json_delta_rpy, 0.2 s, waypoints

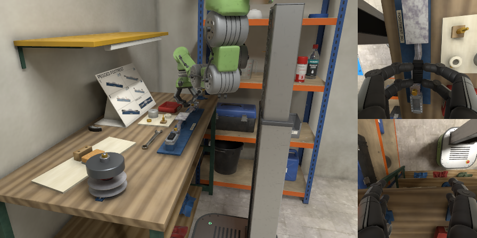R 137 -519 83, 0 0 -100, 0 100 0, 126, tips 18 -74 147, 18 74 147, -18 74 147, -18 -74 147. L 301 -208 93, -12 8 -99, 99 -8 -12, 16, tips 19 17 130, 18 -15 130, -18 -15 130, -18 17 130. Base. Camera 4 1104 505, 24 -91 -35, -97 -25 -1

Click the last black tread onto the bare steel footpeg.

{"right": {"position": {"x": 0.0, "y": 0.5, "z": 0.1}, "rotation": {"roll": 0.0, "pitch": 0.2, "yaw": 0.0}, "index": {"index_x": 0.0, "index_y": -0.1, "index_z": 0.0}, "middle": {"middle_x": 0.0, "middle_y": -0.1, "middle_z": 0.0}}, "left": {"position": {"x": -10.2, "y": -102.5, "z": -0.3}, "rotation": {"roll": -0.6, "pitch": -0.1, "yaw": 0.9}, "grip": 0.01, "thumb": {"thumb_x": -0.1, "thumb_y": -5.7, "thumb_z": -3.1}, "index": {"index_x": 0.0, "index_y": 9.9, "index_z": -5.1}, "middle": {"middle_x": 0.0, "middle_y": 10.6, "middle_z": -5.4}, "ring": {"ring_x": 0.0, "ring_y": -12.1, "ring_z": -6.2}}, "base": {"forward": 0.1, "left": -0.4, "turn_left": 0.0}}
